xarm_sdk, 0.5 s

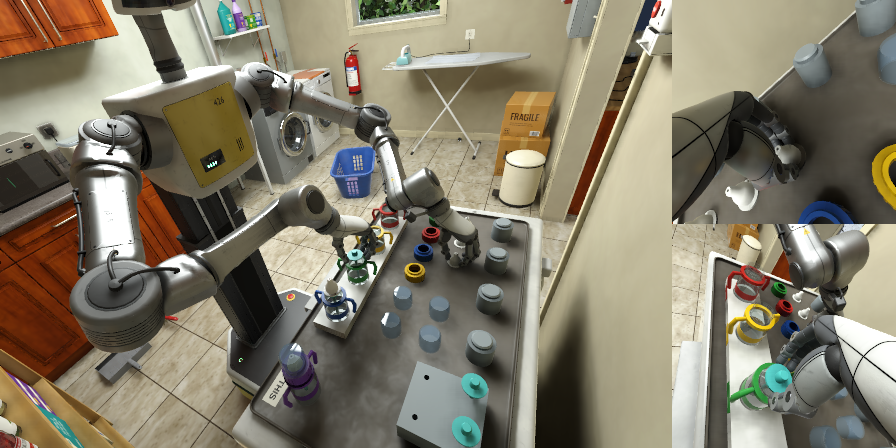R 519 -19 119, -2 -2 -100, 55 83 -2, 39, tips 14 23 135, 25 78 135, 6 78 135, -11 73 132. L 739 150 23, 0 0 -100, -99 10 0, 24, tips 15 -30 135, 25 -69 136, 6 -71 136, -11 -66 132. Base. Camera 841 -505 658, -48 64 -60, 85 49 -16
right.set_servo_cartesian([518.6, -19.4, 119.2, -178.6, -0.3, 146.5])
right.set_gripper_position(318)
right.move_thumb(14.1, 23.3, 134.5)
right.move_index(25.1, 78.4, 135.4)
right.move_middle(6.4, 78.2, 135.1)
right.move_ring(-11.0, 73.2, 131.7)
left.set_servo_cartesian([738.5, 149.7, 23.4, 179.9, -0.1, -95.8])
left.set_gripper_position(195)
left.move_thumb(15.1, -29.6, 134.6)
left.move_index(25.0, -68.6, 135.6)
left.move_middle(6.2, -70.6, 135.6)
left.move_ring(-10.9, -65.7, 131.7)
base.move(0.0, 0.0, 0.0)

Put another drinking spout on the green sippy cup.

right.set_servo_cartesian([519.0, -19.6, 120.3, -178.6, -0.3, 146.5])
right.set_gripper_position(473)
right.move_thumb(13.0, 14.3, 133.5)
right.move_index(25.1, 88.0, 135.4)
right.move_middle(6.5, 87.7, 135.1)
right.move_ring(-11.0, 88.4, 131.7)
left.set_servo_cartesian([724.3, 138.9, 77.2, 179.9, -0.2, -99.0])
left.set_gripper_position(57)
left.move_thumb(15.1, -35.5, 132.9)
left.move_index(24.3, -65.7, 134.5)
left.move_middle(6.2, -68.6, 135.0)
left.move_ring(-10.9, -63.0, 131.7)
base.move(0.0, 0.1, 0.0)
